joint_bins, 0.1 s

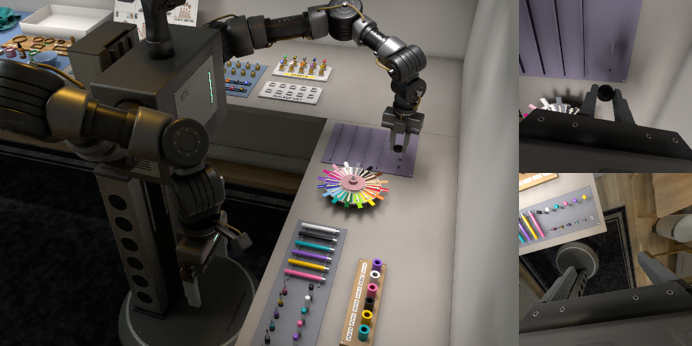R joints -8 136 5 124 -56 33 140, 369 -461 285, 0 0 -100, 0 -100 0, 110. L joints 101 27 -117 70 -72 17 37, 627 309 93, 1 0 -100, 99 -12 1, 27. Torso joints 675. Base. Camera 692 -995 1023, -29 72 -63, 94 34 -3

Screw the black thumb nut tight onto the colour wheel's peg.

128 128 128 128 128 128 128 255 130 127 131 143 127 124 178 49 127 128 128 128
